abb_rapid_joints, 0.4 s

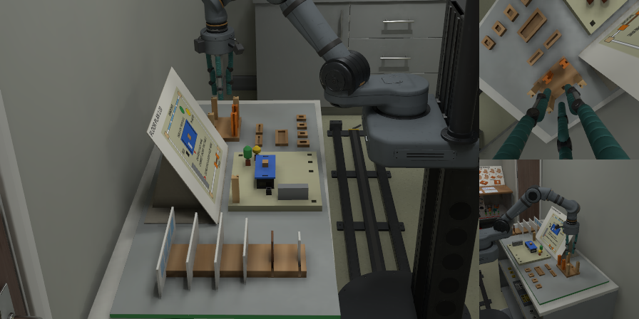R joints -7 39 36 78 -23 78 -55, 573 -208 151, -1 -1 -100, -4 100 -1, 36. Torso joints 702. Base. Camera 334 1670 958, 9 -87 -48, -100 -8 -4
MoveAbsJ [-7.2,39.0,36.1,78.1,-23.1,77.8,-55.3], vmax, fine, tool0;
g_MoveTo 35.8;
Set_torso [701.6];
Set_base [0.0,0.0,0.0];

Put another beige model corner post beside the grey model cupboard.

MoveAbsJ [4.0,29.5,46.6,61.0,-25.0,85.7,-60.4], vmax, fine, tool0;
Set_base [0.0,-0.1,0.0];
